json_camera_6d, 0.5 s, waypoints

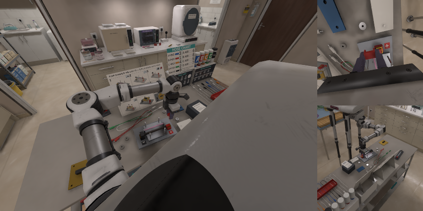R 69 60 654, 0 72 69, 40 63 -66, 29. Base. Camera 596, 0 -72 -69
{"arm": {"position": [0.069, 0.060, 0.654], "rotation": [0.915, -0.274, 0.294, 0.402, 0.633, -0.662], "gripper": 0.029}, "base": [0.000, 0.000, 0.000]}

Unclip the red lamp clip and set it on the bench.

{"arm": {"position": [0.090, 0.036, 0.737], "rotation": [0.915, -0.275, 0.293, 0.402, 0.635, -0.659], "gripper": 0.019}, "base": [0.000, 0.000, 0.000]}
